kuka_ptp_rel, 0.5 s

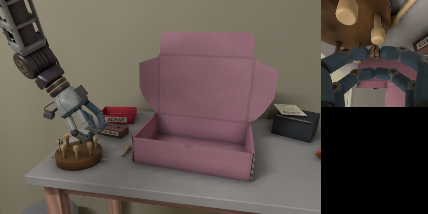R joints -13 23 128 -53 48 50, 739 -54 838, 7 -59 -80, 99 12 0, 14, tips 18 -15 130, 18 15 131, -18 6 131, -18 -7 131. Torso joints 296. Camera 140 -336 1130, 93 17 -31, 18 -98 1

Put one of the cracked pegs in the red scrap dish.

PTP_REL {A1 -0.01, A2 -2.14, A3 -0.39, A4 1.76, A5 1.54, A6 -2.65}
GRIP(0.0)
SET_thumb({thumb_x 0.0, thumb_y 22.8, thumb_z -14.0})
SET_index({index_x 0.0, index_y -31.6, index_z -23.2})
SET_middle({middle_x 0.0, middle_y -27.0, middle_z -24.6})
SET_ring({ring_x 0.0, ring_y 25.3, ring_z -23.8})
